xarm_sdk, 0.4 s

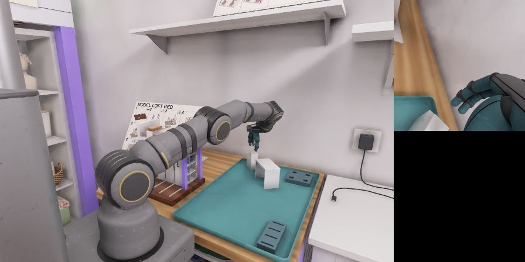R 698 -51 109, 11 9 -99, 76 64 14, 39, tips 13 13 105, 20 65 106, 5 65 105. Base. Camera -244 -393 438, 80 54 -26, 56 -83 -2
arm.set_servo_cartesian([697.5, -50.7, 108.6, 172.0, 0.2, 130.3])
arm.set_gripper_position(414)
arm.move_thumb(12.7, 13.2, 104.5)
arm.move_index(20.1, 65.2, 105.7)
arm.move_middle(5.4, 64.9, 105.2)
base.move(0.0, 0.0, 0.0)

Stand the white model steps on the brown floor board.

arm.set_servo_cartesian([697.3, -51.5, 76.6, 172.0, 0.1, 130.2])
arm.set_gripper_position(410)
arm.move_thumb(12.8, 13.0, 104.5)
arm.move_index(20.2, 65.0, 105.7)
arm.move_middle(5.4, 64.1, 105.2)
